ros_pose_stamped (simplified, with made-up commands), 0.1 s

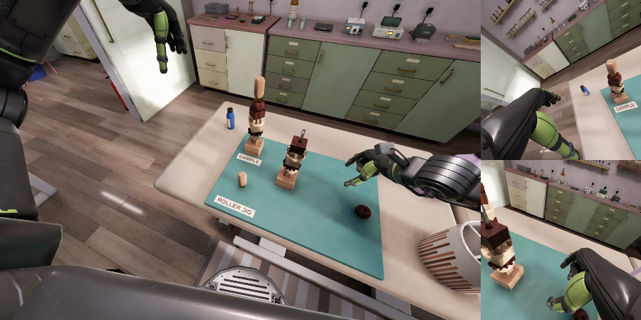R 454 -269 189, 10 36 -93, 97 -24 1, 42, tips 15 8 124, 15 86 126, 6 44 74, -10 40 66, -21 39 60. L 533 246 457, 0 0 -100, -100 0 0, 96, tips 15 12 123, 21 -106 124, 4 -106 125, -13 -107 122, -28 -104 102. Camera 98 11 629, 62 10 -77, 16 -99 0
right_pose: {position: {x: 0.4540, y: -0.2687, z: 0.1893}, orientation: {x: -0.774, y: -0.604, z: -0.151, w: 0.114}}
right_gripper: {position: 0.0422}
right_thumb: {thumb_x: 0.0145, thumb_y: 0.0075, thumb_z: 0.1243}
right_index: {index_x: 0.0148, index_y: 0.0859, index_z: 0.1255}
right_middle: {middle_x: 0.0065, middle_y: 0.0435, middle_z: 0.0739}
right_ring: {ring_x: -0.0097, ring_y: 0.0403, ring_z: 0.0658}
right_little: {little_x: -0.0211, little_y: 0.0388, little_z: 0.0598}
left_pose: {position: {x: 0.5330, y: 0.2463, z: 0.4569}, orientation: {x: 0.707, y: -0.707, z: -0.001, w: 0.001}}
left_gripper: {position: 0.0960}
left_thumb: {thumb_x: 0.0151, thumb_y: 0.0120, thumb_z: 0.1231}
left_index: {index_x: 0.0211, index_y: -0.1056, index_z: 0.1242}
left_middle: {middle_x: 0.0040, middle_y: -0.1062, middle_z: 0.1253}
left_ring: {ring_x: -0.0125, ring_y: -0.1069, ring_z: 0.1215}
left_little: {little_x: -0.0281, little_y: -0.1044, little_z: 0.1022}

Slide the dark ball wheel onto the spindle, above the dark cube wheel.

right_pose: {position: {x: 0.4371, y: -0.3116, z: 0.1601}, orientation: {x: -0.775, y: -0.604, z: -0.151, w: 0.114}}
right_thumb: {thumb_x: 0.0145, thumb_y: 0.0076, thumb_z: 0.1243}
right_index: {index_x: 0.0148, index_y: 0.0861, index_z: 0.1255}
right_middle: {middle_x: 0.0065, middle_y: 0.0433, middle_z: 0.0732}
right_ring: {ring_x: -0.0098, ring_y: 0.0400, ring_z: 0.0653}
right_little: {little_x: -0.0209, little_y: 0.0387, little_z: 0.0598}
left_pose: {position: {x: 0.5328, y: 0.2462, z: 0.4570}, orientation: {x: 0.707, y: -0.707, z: 0.000, w: 0.001}}
